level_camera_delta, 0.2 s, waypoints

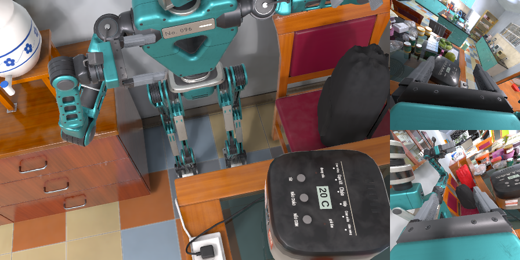R -170 690 602, 95 16 28, 21 33 -92, 84. L 289 640 677, 9 26 -96, -92 -34 -18, 94. Camera 1244, -9 86 50, 99 11 0

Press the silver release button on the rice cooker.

R520570450494506509442 L500500500
